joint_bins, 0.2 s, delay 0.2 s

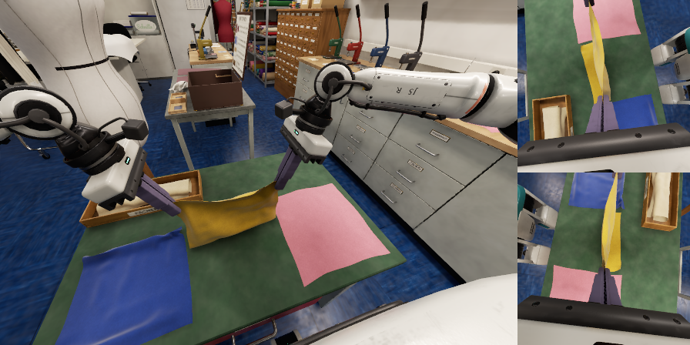R joints 105 55 -99 108 -69 76 -38, 436 -172 960, 0 32 -95, 100 0 0, 2. L joints 116 41 -113 107 -62 64 147, 436 96 959, 0 -33 -94, -100 1 0, 2. Torso joints 324. Base. Head -17 43. Camera 149 -25 1298, 70 -22 -68, -30 -95 0

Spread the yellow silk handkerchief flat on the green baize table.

122 136 124 145 117 119 136 1 125 132 121 146 114 117 141 1 128 128 128 128 128 128
